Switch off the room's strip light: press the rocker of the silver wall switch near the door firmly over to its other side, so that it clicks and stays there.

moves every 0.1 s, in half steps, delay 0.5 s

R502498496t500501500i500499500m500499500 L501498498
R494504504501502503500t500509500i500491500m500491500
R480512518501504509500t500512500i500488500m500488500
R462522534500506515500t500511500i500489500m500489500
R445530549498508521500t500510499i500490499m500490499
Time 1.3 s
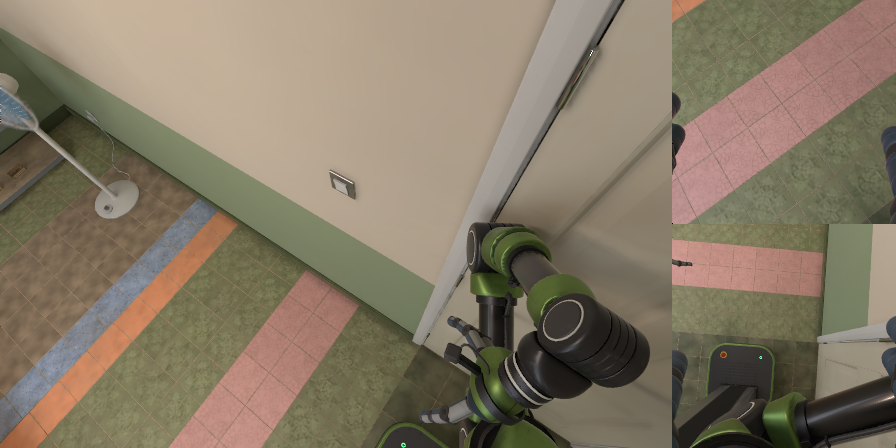C561 R528659270461588526545493589126t500425646i512574647m488574647e564674325 L370850224471578556595517525126t500575645i512426647m488426647e450791162

R433536563498510525500t500511500i500489500m500489500
R425542571499512530500t500511500i500489500m500489500
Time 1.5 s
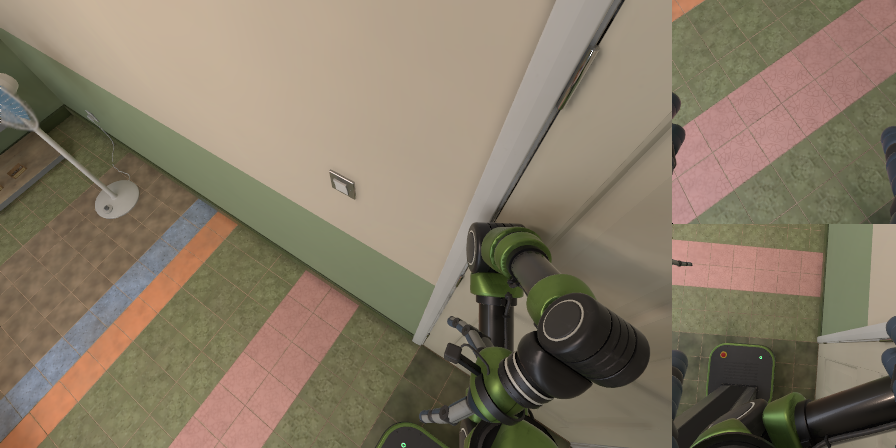C561 R528659270461588526545493589126t500426646i512573647m488573647e564674325 L370850224471578556595517525126t500575645i512426647m488426647e450791162

R422546578500514532500t500512500i500488500m500488500
R425548582499516534500t500511500i500489500m500489500
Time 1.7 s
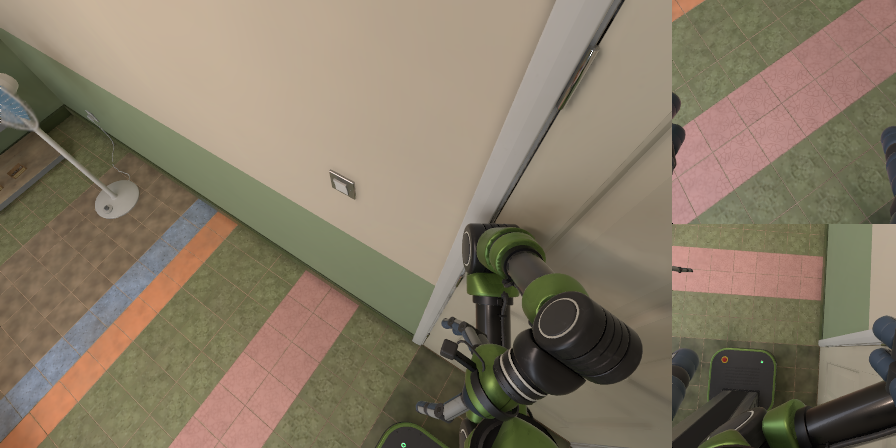C561 R525661273458587527547495588108t500437646i512562647m488562647e560678327 L370850224471578556595517525126t500575645i512426647m488426647e450791162

R429548588500518537500t500511500i500489500m500489500
R437550591502520538500t500512500i500488500m500488500
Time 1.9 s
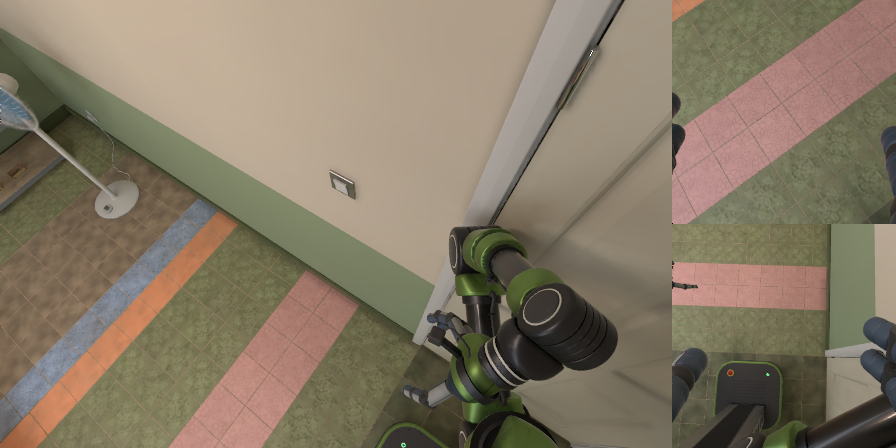C561 R520664277454584528549498587099t500441646i512557647m488557647e557682328 L370850224471578555595517525126t500575645i512426647m488426647e450791162

R445552596502520542500t500512500i500488500m500488500
R456554603502520548500t500512500i500488500m500488500
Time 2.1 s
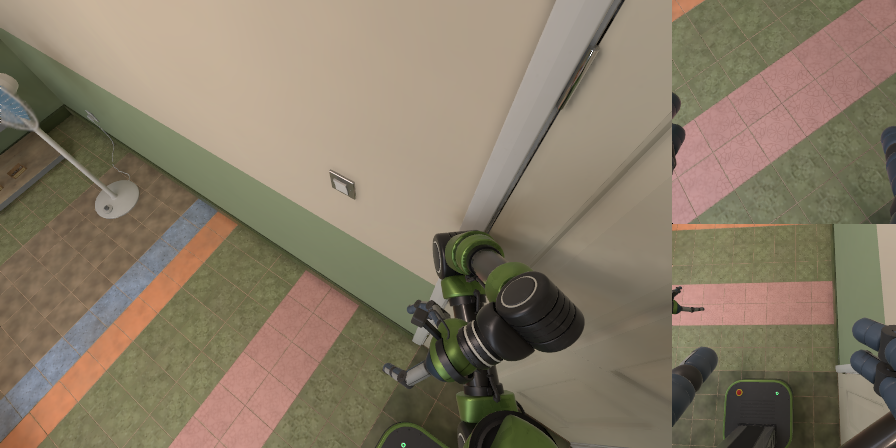C561 R513668284448580529552504585086t500448646i512551647m488551647e550692330 L370850224471578555595517525126t500575645i512426647m488426647e450791162

R465556607502518553500t500512500i500488500m500488500
R474556610503520555500t500513500i500487500m500487500
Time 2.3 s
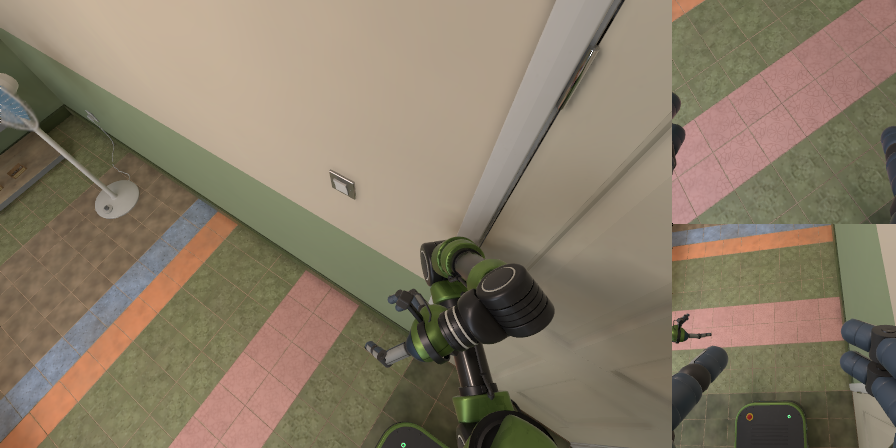C561 R505672292441575531556510582072t500455646i512544647m488544647e545703331 L370850224471578555595517525126t500575645i512426647m488426647e450791162

R480558606503522555500t500512500i500487500m500487500
R486558602503524555500t500508497i500494498m500494498
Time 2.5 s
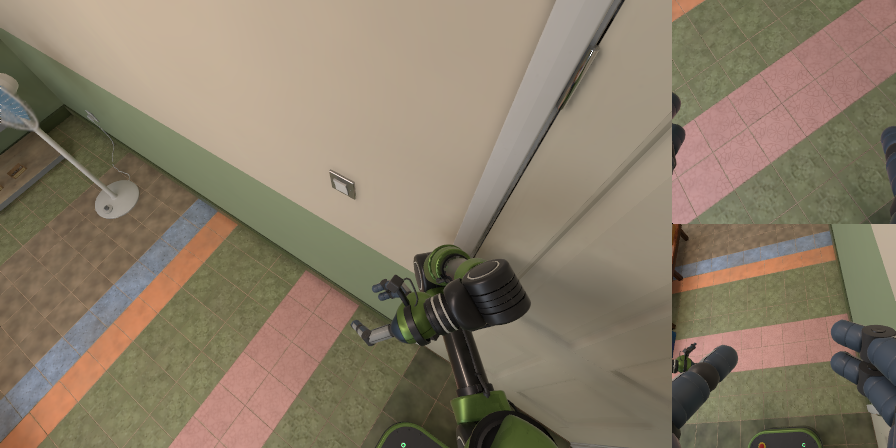C561 R499677301435567535559517579058t500462646i512537647m488537647e542717330 L370850224471578555595517525126t500575645i512426647m488426647e450791161

R488556592504526554500t500504500i500496500m500496500
R492554583505530552500t500506498i500495498m500495498
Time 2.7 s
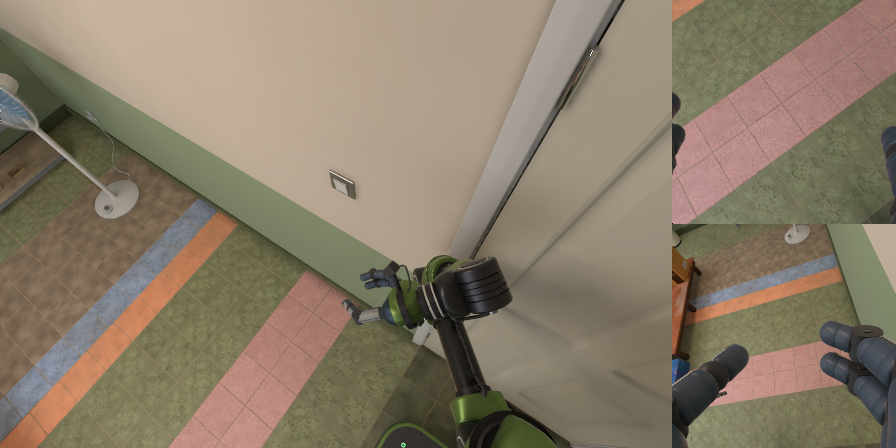C561 R495681311427557539560526575044t500469646i512530647m488530647e543732327 L370850224471578556595517525126t500575645i512426647m488426647e450791161

R493554575506534550500t500513496i500489497m500489497
R495554569506536550500t500502499i500498499m500498499
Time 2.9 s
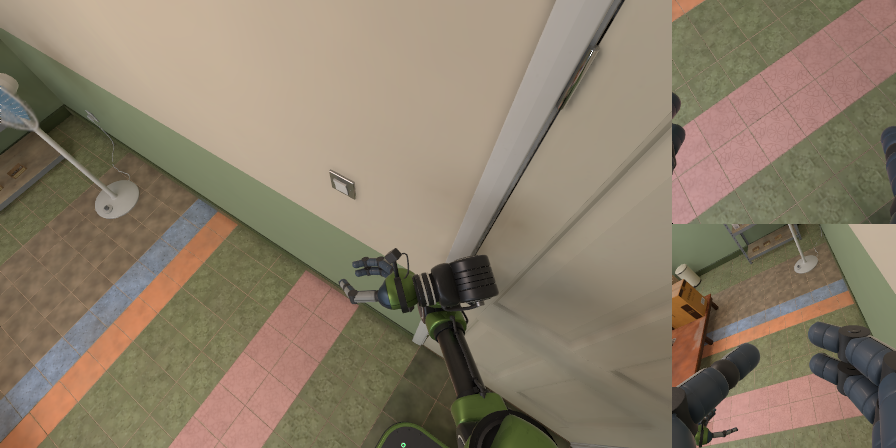C561 R492686321421543543559536572028t500477646i512522647m488522647e545750321 L370850224471578555595517525126t500575645i512426647m488426647e450791161

R498552564506536550500t500506498i500495499m500495499
R497550559504536549500t500493503i500505502m500505502
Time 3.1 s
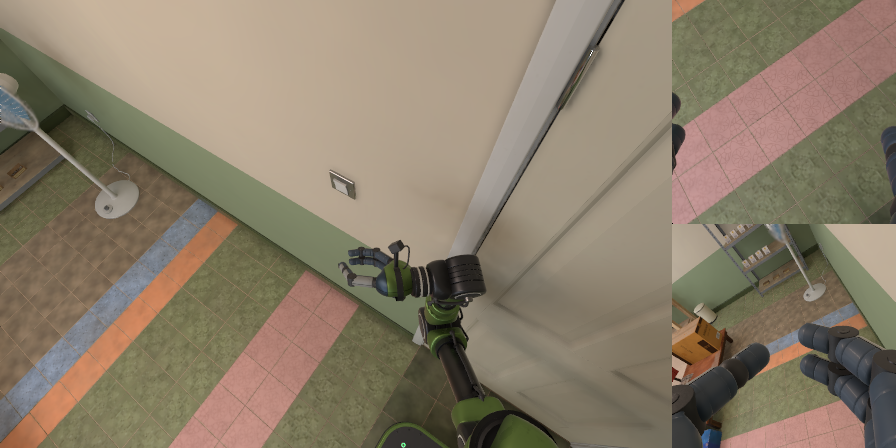C561 R490692331418529549557546568018t500482645i512517646m488517646e547765311 L370850224471578555595517525126t500575645i512426647m488426647e450791161

R497548555502536548500
R497546550501538546500
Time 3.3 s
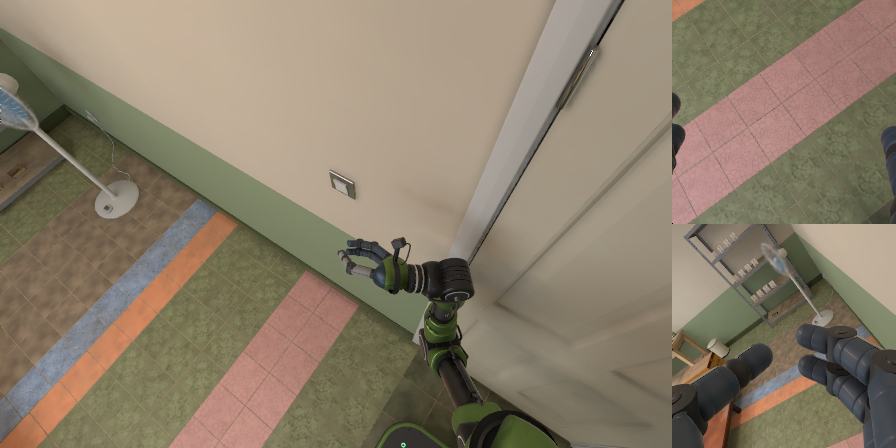C561 R489696339419515557555554563013t500485644i512515646m488515646e548778299 L370850224471578555595517525126t500575645i512426647m488426647e450791161

R497544549495542543500t500497501
R498542547489544539500
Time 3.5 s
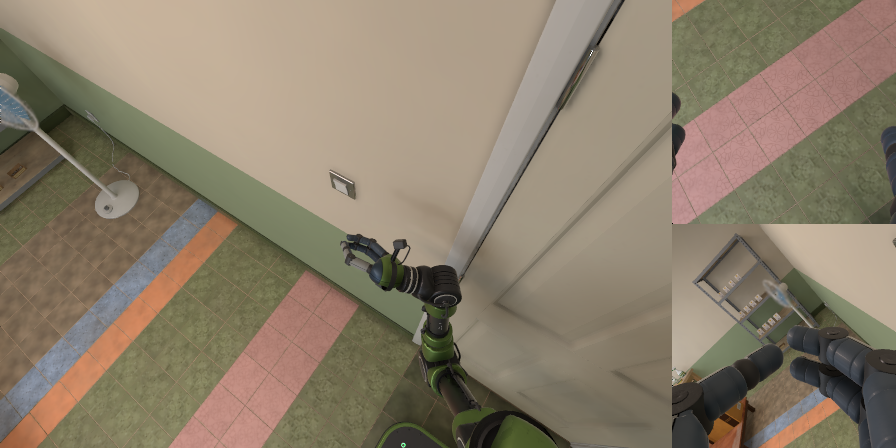C561 R489702347427499568552564557005t500490643i512511645m488511645e547790281 L370850224471578556595517525126t500575645i512426647m488426647e450791161

R498536542483544536500
R497530538481544535500
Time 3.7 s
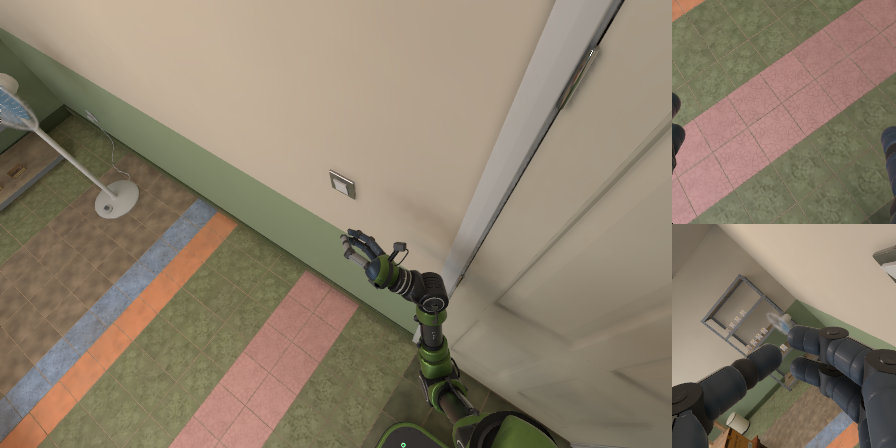C561 R489705351433490574549569553007t500488644i512512645m488512645e547793275 L370850224471578556595517525126t500575645i512426647m488426647e450791161

R496526535480544537500
R496526535481546535500
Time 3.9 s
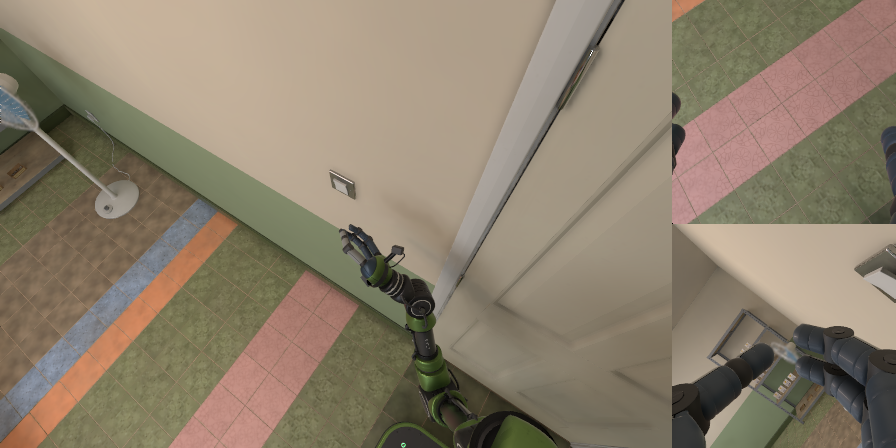C561 R488709356444482581544576547013t500484645i512515646m488515646e546796266 L370850224471578556595517525126t500575645i512426647m488426647e450791162

R495526533480544533500
R497524529481540531500
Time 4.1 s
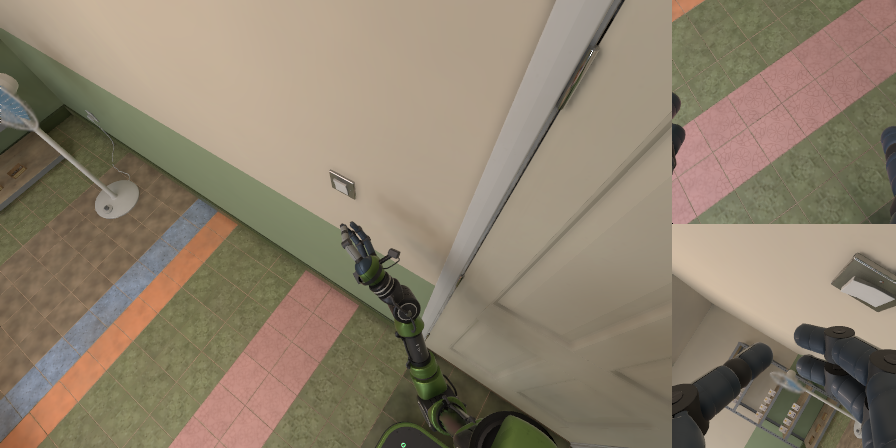C561 R488713361459480589541583538014t500484645i512515646m488515646e545798261 L370850224471578556595517525126t500575645i512426647m488426647e450791162

R498520525482534527500
R498516521485530522500
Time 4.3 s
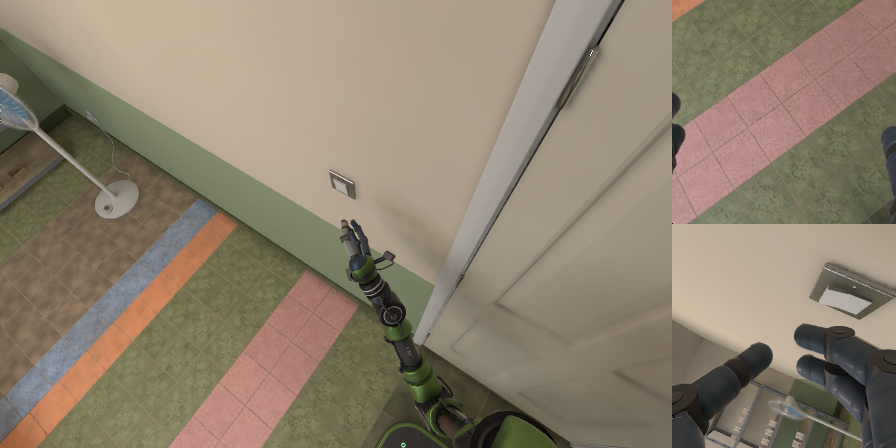C561 R488716365473482595536589527015t500484645i512515646m488515646e543798260 L370850224471578556595517525126t500575645i512426647m488426647e450791162

R500510515487522516500
R502506512490516513500
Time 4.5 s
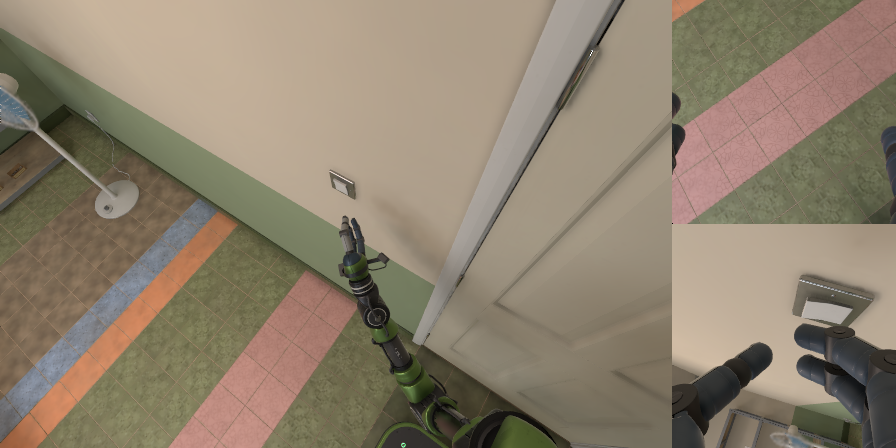C561 R488719368489486598529594517015t500484645i512515646m488515646e540797260 L370850224471578556595517525126t500575645i512426647m488426647e450791162

R501502507494510508500
R501500503496506505500
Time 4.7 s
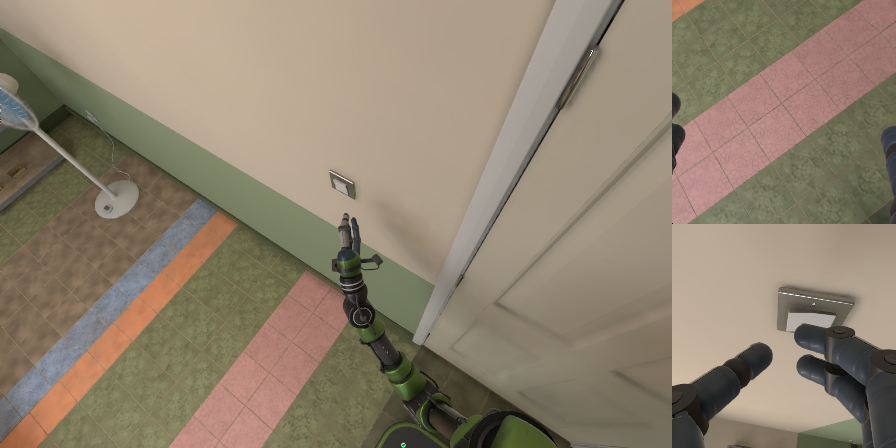C561 R488721371502491600521597508015t500484645i512515646m488515646e536796263 L370850224471578556595517525126t500575645i512426647m488426647e450791162

hold
hold
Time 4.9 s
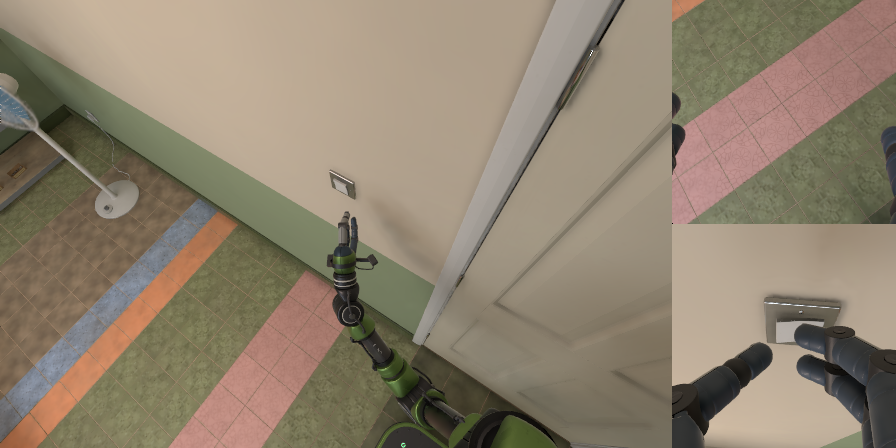C561 R488723373511496599515599502015t500484645i512515646m488515646e531794265 L370850224471578556595517525126t500575645i512426647m488426647e450791161

hold
hold
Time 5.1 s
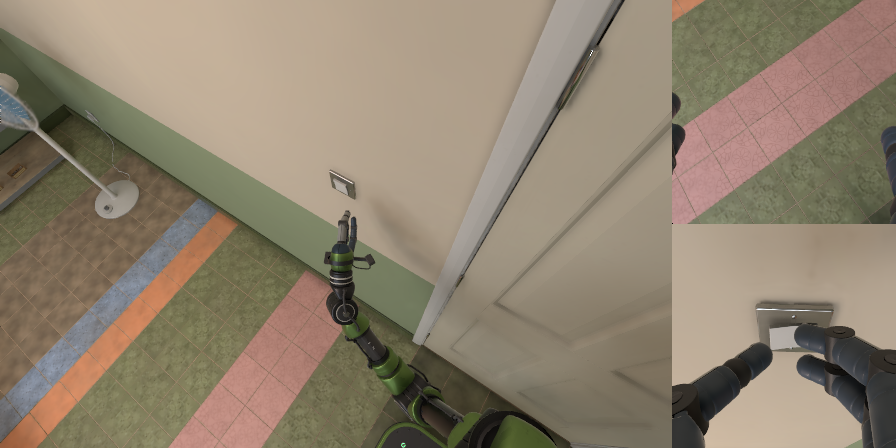C561 R488724374516500599511599498015t500484645i512515646m488515646e529793267 L370850224471578556595517525126t500575645i512426647m488426647e450791161

hold
R504496500
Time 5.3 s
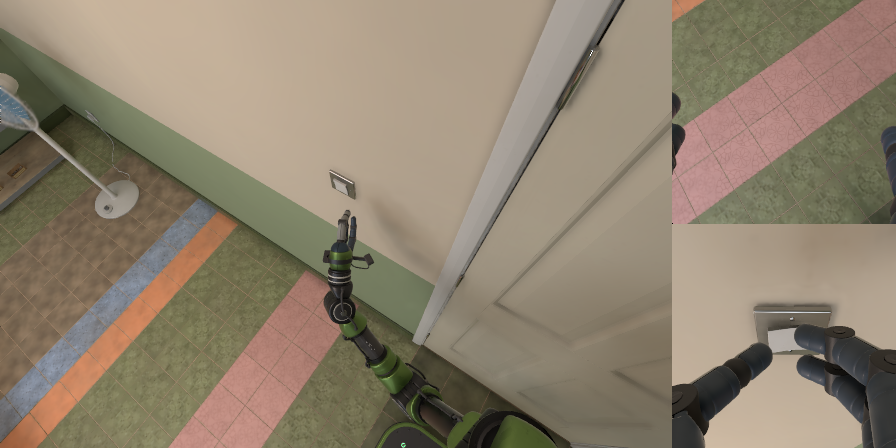C561 R488724374518501598510599497015t500484645i512515646m488515646e528792268 L370850224471578556595517525126t500575645i512426647m488426647e450791161

R505496498
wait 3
R493496512t500505500i500496500m500496500
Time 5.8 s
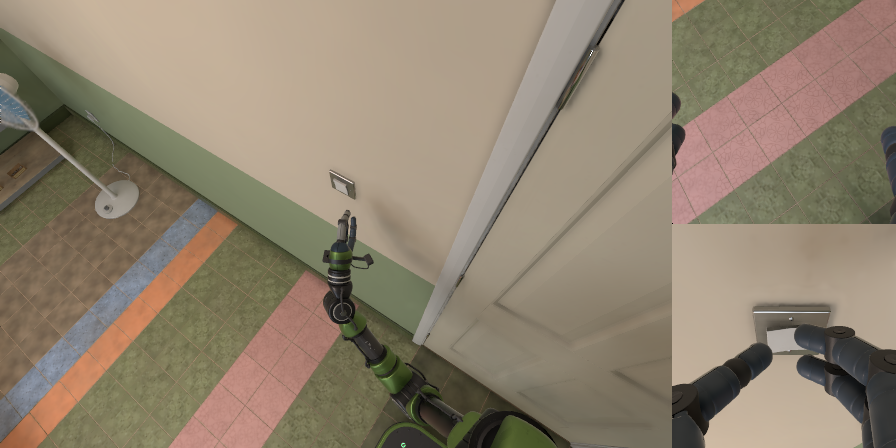C561 R488724374518501598510599497015t500484645i512515646m488515646e527792268 L370850224471578556595517525126t500575645i512426647m488426647e450791161

R484496528
R475494546t500505500i500496500m500496500
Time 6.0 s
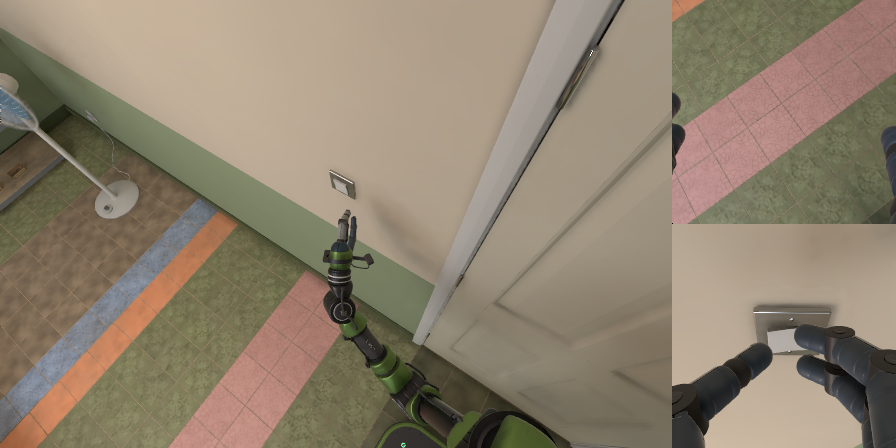C561 R488724374518501598510599497015t500484645i512515646m488515646e527792268 L370850224471578556595517525126t500575645i512426647m488426647e450791161

R468492556t500505500i500496500m500496500
R466490562t500505500i500496500m500496500
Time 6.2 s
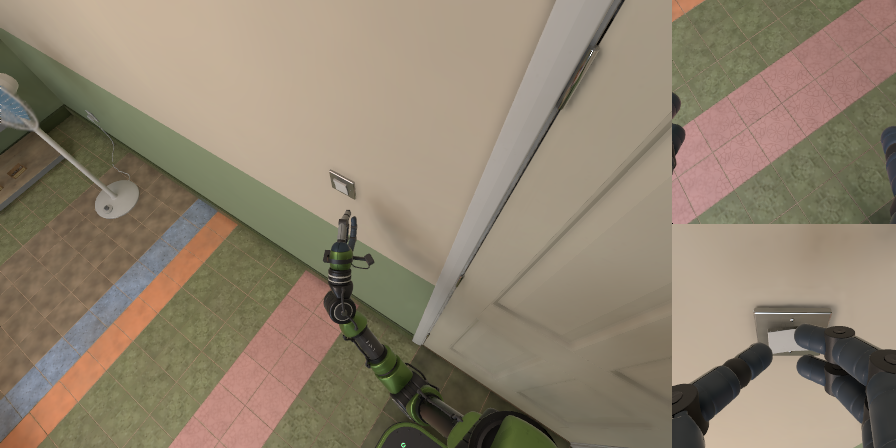C561 R488724374518501598510599497015t500484645i512515646m488515646e528792268 L370850224471578556595517525126t500575645i512426647m488426647e450791161

R468492562t500505500i500496500m500496500
R473492556t500504500i500496500m500496500
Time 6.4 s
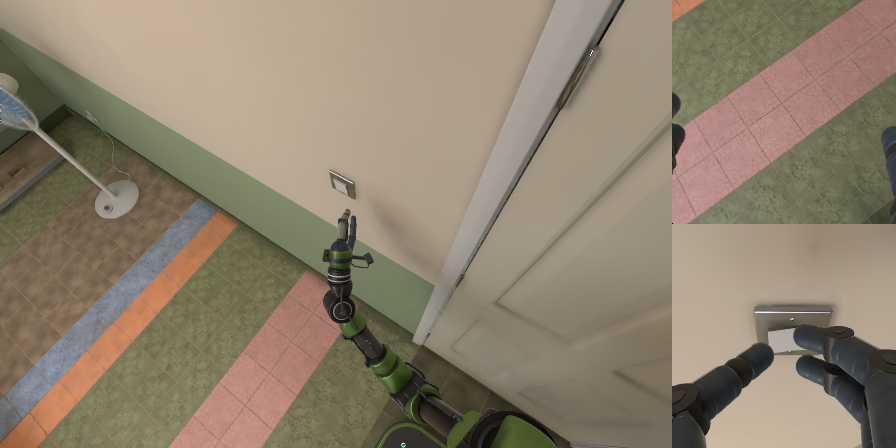C561 R487724376518501598510599497011t500486645i512514646m488514646e527792268 L370850224471578556595517525126t500575645i512426647m488426647e450791161

R480494548i500496500m500496500
R489494539t500503498i500498499m500498499
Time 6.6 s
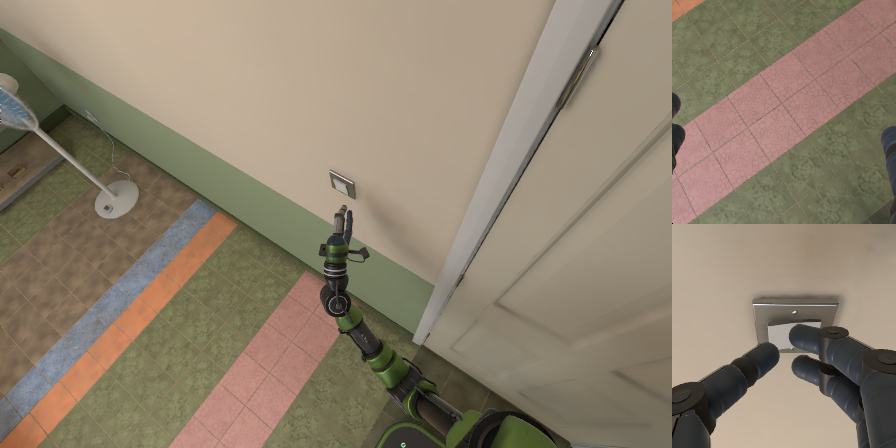C561 R485723380518501598510599497006t500489645i512512646m488512646e525790271 L370850224471578556595517525126t500575645i512426647m488426647e450791161

R498496532t500511495i500492497m500492497
R505496524t500519489i500486493m500486493
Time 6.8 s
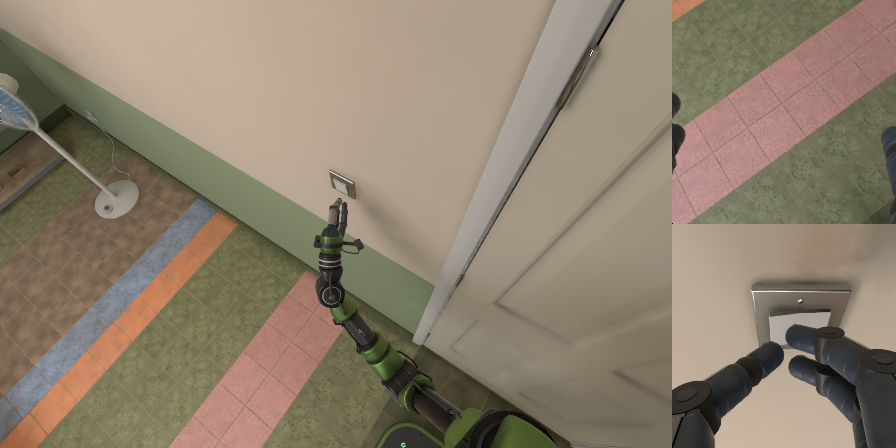C561 R481722388518501598510599497000t500493645i512509646m488509646e521785277 L370850224471578556595517525126t500575645i512426647m488426647e450791161

R511498520t500520488i500485492m500485492
R511498515t500512494i500490496m500490496
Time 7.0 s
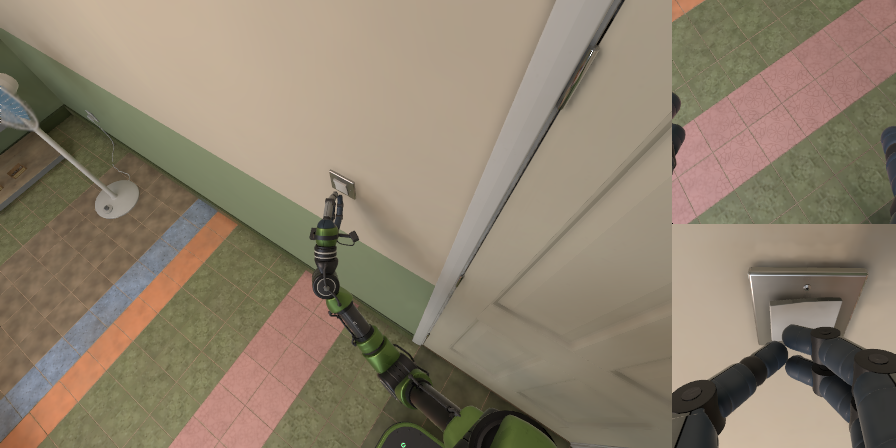C561 R479722392518501598510599497000t500494646i512507646m488507646e520784279 L370850224471578556595517525126t500575645i512426647m488426647e450791161

R513498512t500504498i500496498m500496498
R511498509t500498501i500501501m500501501
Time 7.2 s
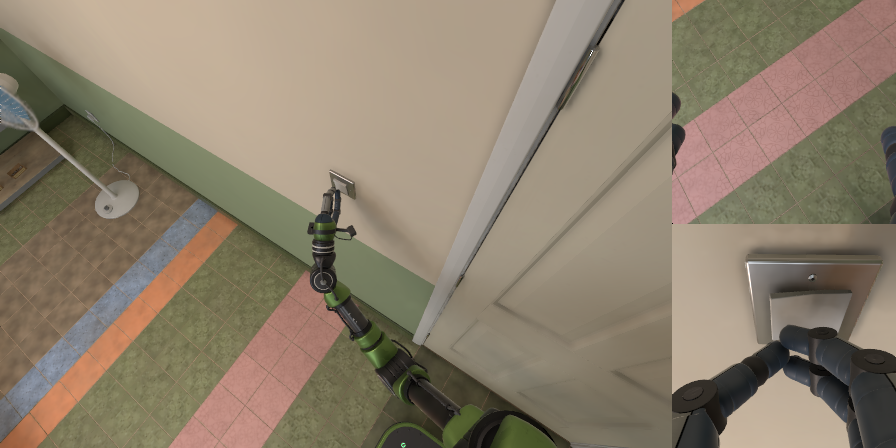C561 R478722395518501598510599497000t500495645i512506646m488506646e518782282 L370850224471578556595517525126t500575645i512426647m488426647e450791161

R511498509i500502501
Rt500499500m500501500
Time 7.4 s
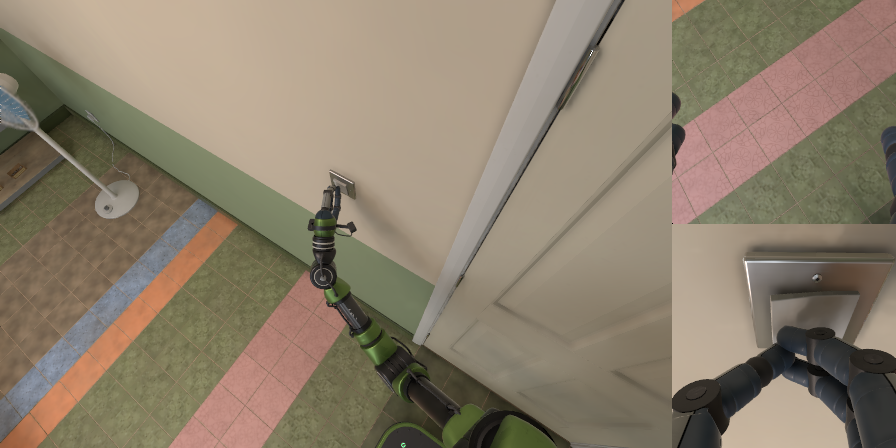C561 R478722398518501598510599497000t500499643i512504645m488504645e518780283 L370850224471578556595517525126t500575645i512426647m488426647e450791161

hold
L504498502
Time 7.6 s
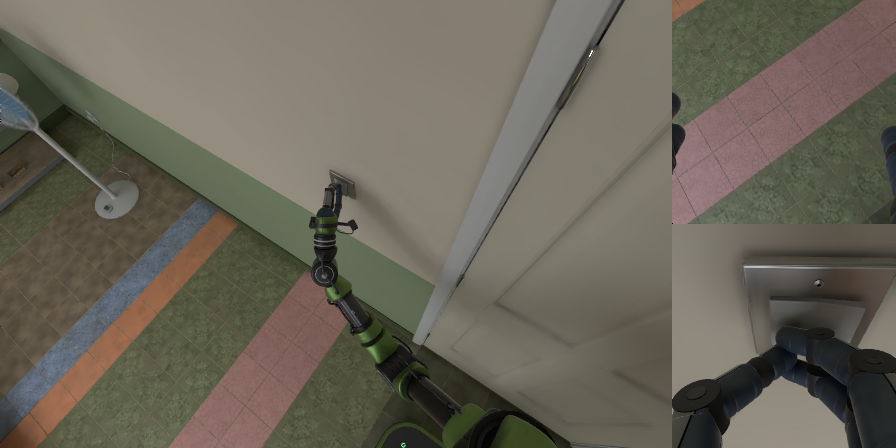C561 R479722399518501598510599497000t500499643i512504645m488504645e518780284 L370850224471578556595517525126t500575645i512426647m488426647e450791161

hold
hold
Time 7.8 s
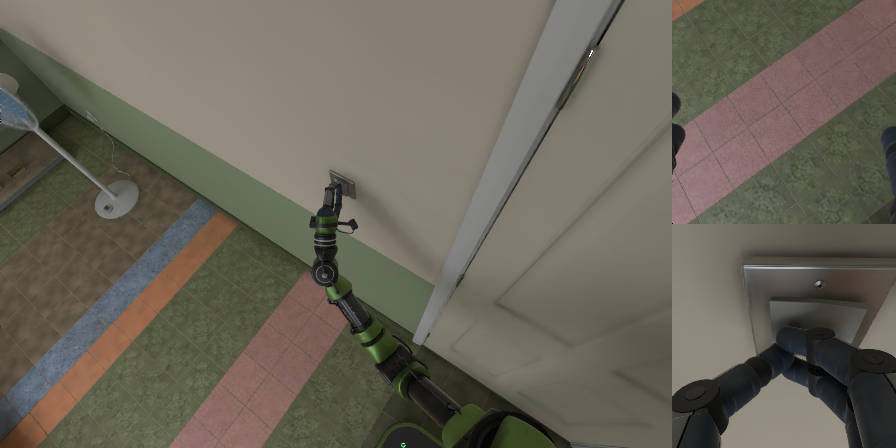C561 R479722399517501598510599497000t500497644i512504645m488505646e518780284 L370850224471578556595517525126t500575645i512426647m488426647e450791161

R503498488
R495500465t500499500i500503501
R491504438t500492501i500509502m500506501
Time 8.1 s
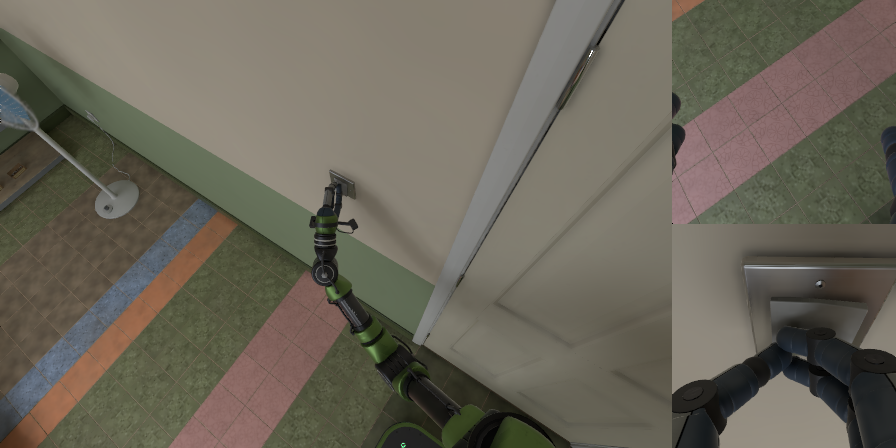C561 R479722399518501598510599497000t500496644i512504644m488505646e518780284 L370850224472578556595517525126t500575645i512426647m488426647e450791161

R490504418t500479502i500518501m500517501
R495506407t500473502i500526501m500521501 L501498498
R498506404t500476500i500522500m500522500 L499498497
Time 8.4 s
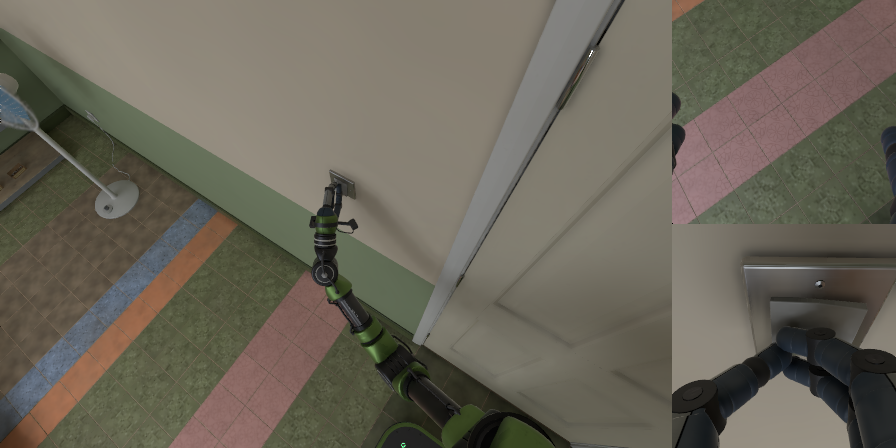C561 R479722399518501598510599497000t500496644i512504645m488505646e518780284 L370850224472578556595517525126t500575645i512426647m488426647e450791161

R506508407t500486500i500513500
R512508412 L502498501
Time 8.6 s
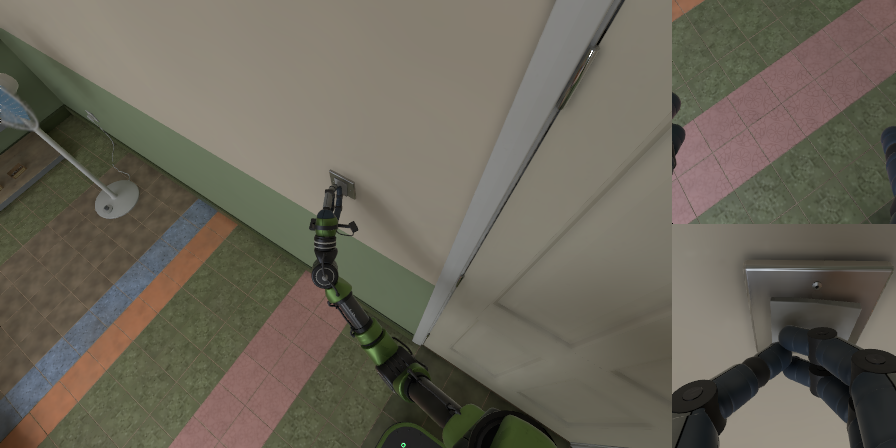C561 R479722396518501598510599497000t500496644i512506646m488506646e519781283 L370850225472578556595517525126t500575645i512426647m488426647e450791162

R515508422t500499500
R515506433 L502498501
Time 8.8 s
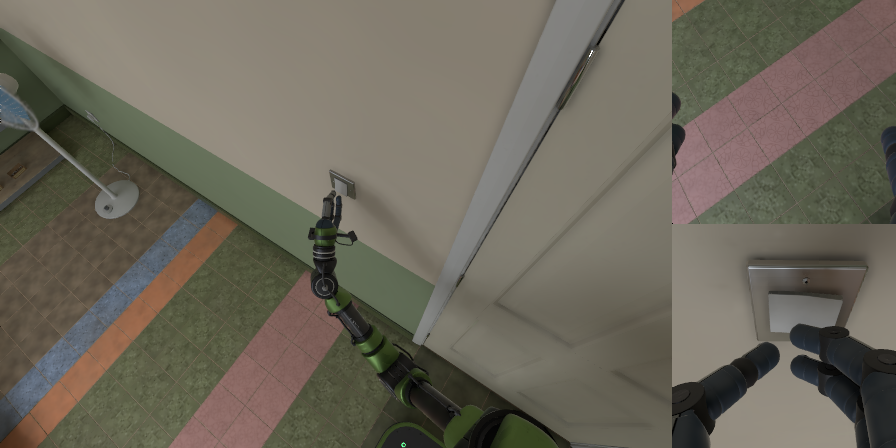C561 R478723389518501598510599497015t500484645i512516647m488515647e519783279 L370850224471578556595517525126t500575645i512426647m488426647e450791162

R510504448
R508502464
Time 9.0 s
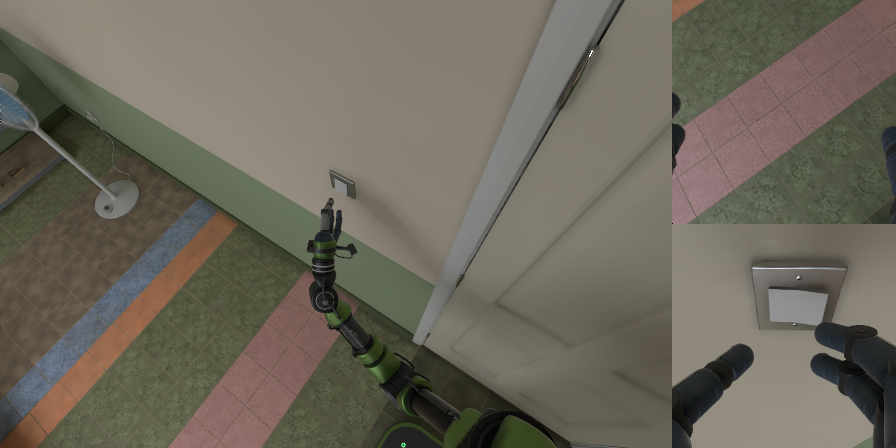C561 R477723380517501599510599497044t500468646i512531647m488528647e520786274 L370850224471578556595517525126t500575645i512426647m488426647e450791161

R506502481
hold
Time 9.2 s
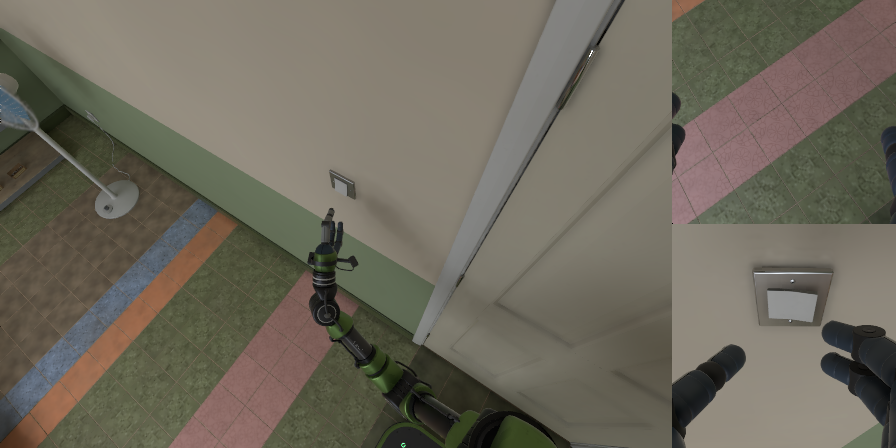C561 R479724370517501598510599497050t500465646i512533647m488533647e523791267 L370850224471578556595517525126t500575645i512426647m488426647e450791161

L503498499
hold
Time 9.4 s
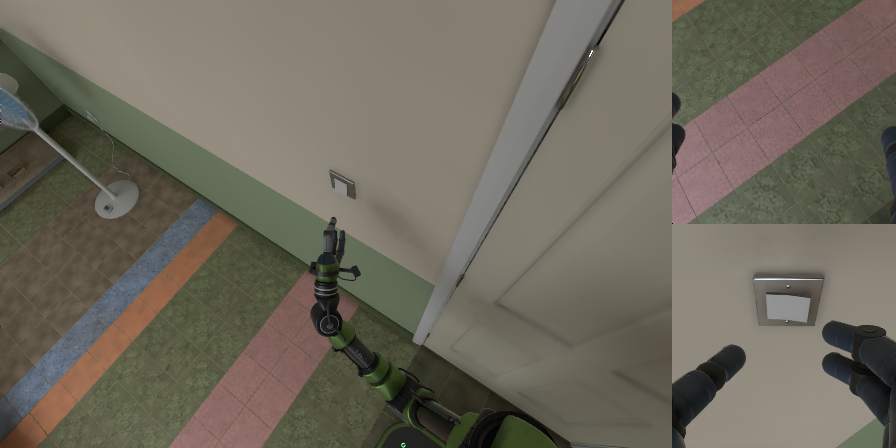C561 R480725365517501598510599497050t500466646i512533647m488533647e525792264 L370850224471578556595517525126t500575645i512426647m488426647e450791162

hold
hold
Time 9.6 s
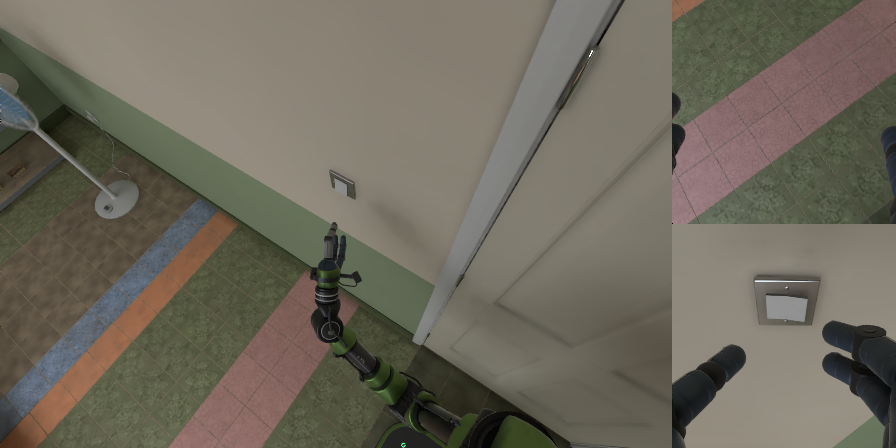C561 R480725363517501598510599497050t500466646i512533647m488533647e525793263 L370850224471578556595517525126t500575645i512426647m488426647e450791162

hold
hold
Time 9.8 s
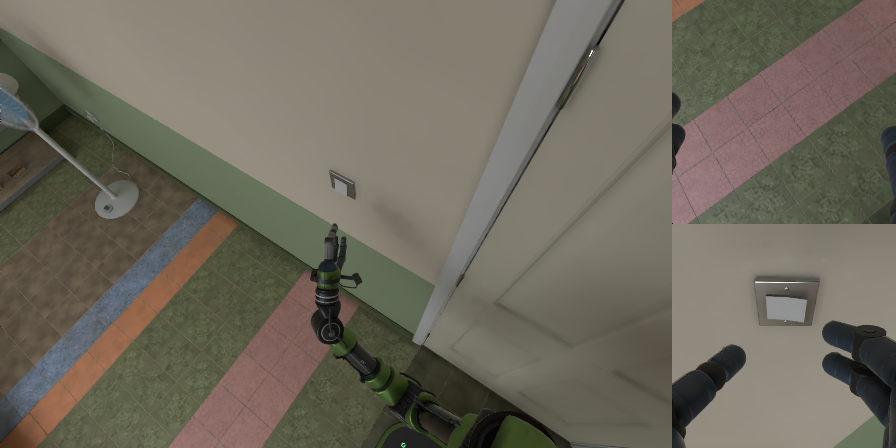C561 R480725362518501598510599497050t500466646i512533647m488533647e526793262 L370850224471578556595517525126t500575645i512426647m488426647e450791162

hold
hold
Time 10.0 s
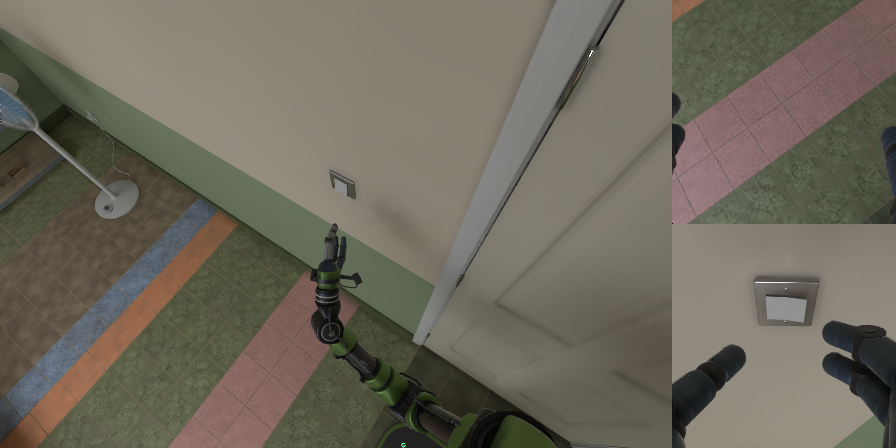C561 R480725362518501598510599497050t500466646i512533647m488533647e526793262 L370850224471578556595517525126t500575645i512426647m488426647e450791161

hold
hold
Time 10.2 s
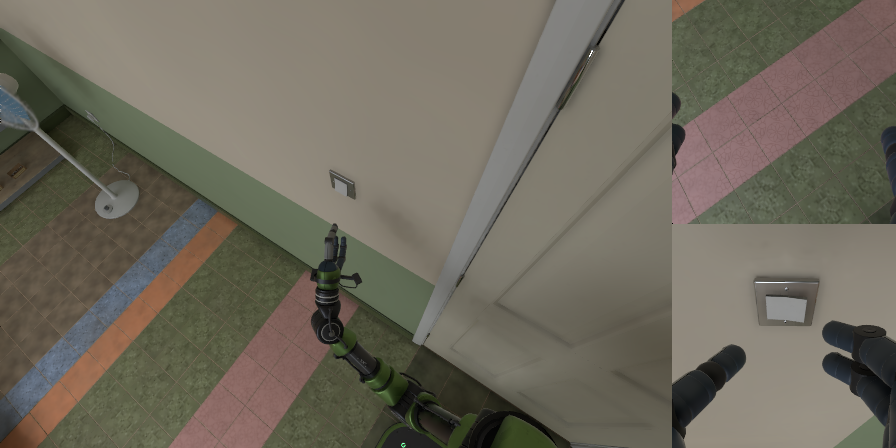C561 R480725362518501598510599497050t500466646i512533647m488533647e526793262 L370850224471578556595517525126t500575645i512426647m488426647e450791161

hold
hold
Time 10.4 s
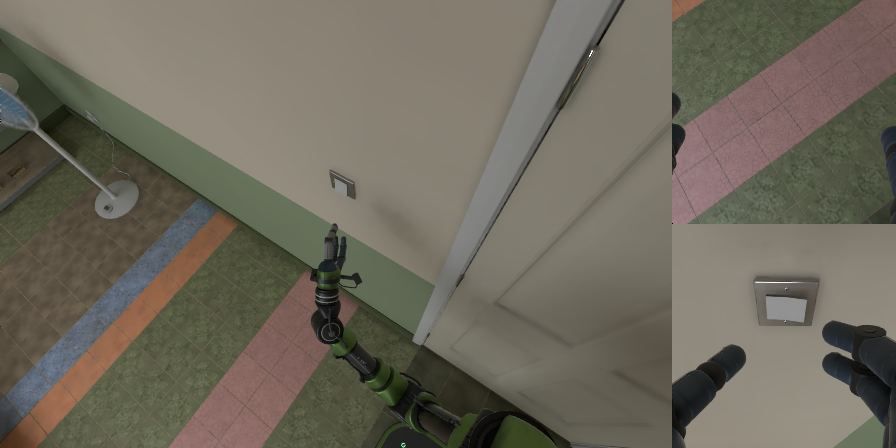C561 R480725362518501598510599497050t500466646i512533647m488533647e526793262 L370850224471578556595517525126t500575645i512426647m488426647e450791161

done
